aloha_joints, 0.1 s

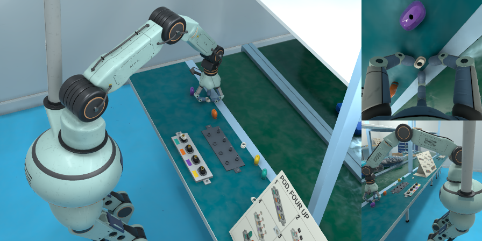R joints -21 58 74 -5 41 22, 542 225 3, 0 0 -100, 100 5 0, 32, tips 0 -25 132, 21 12 133, -21 12 132. Torso joints 274. Base. Camera -189 -1161 1348, 29 67 -69, 92 -39 1
[-0.372, 1.013, 1.286, -0.079, 0.716, 0.381, 0.23, 0.000, -0.025, 0.132, 0.021, 0.012, 0.133, -0.021, 0.012, 0.132, 0.274, 0.000, 0.000, 0.000]

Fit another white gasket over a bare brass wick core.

[-0.371, 1.021, 1.282, -0.079, 0.710, 0.381, 0.23, 0.000, -0.024, 0.132, 0.021, 0.012, 0.132, -0.021, 0.012, 0.132, 0.274, 0.000, 0.000, 0.000]
